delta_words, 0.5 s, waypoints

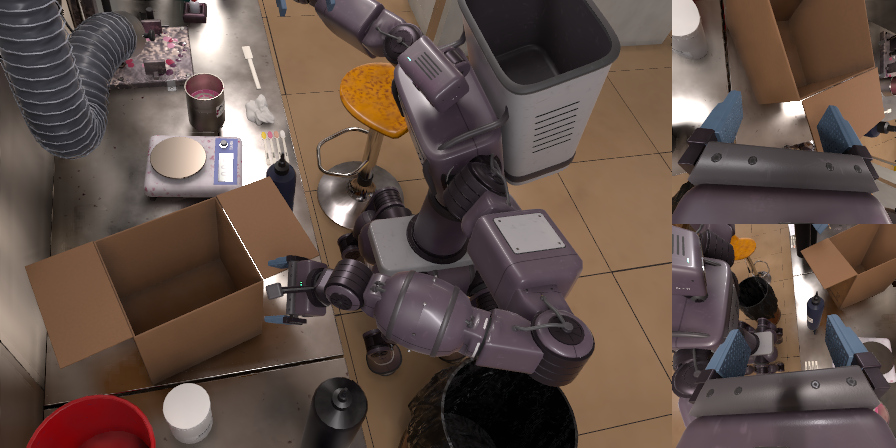R 29 770 1090, 25 50 -83, -96 4 -27, 94. L 7 992 520, -69 68 24, -1 -34 94, 94. Camera 1274, 10 82 56, 99 -12 0

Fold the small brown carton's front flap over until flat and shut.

R right 0 L right 43 down 48 away 1 tipnear 1 cw 19 tipleft 8 open 1
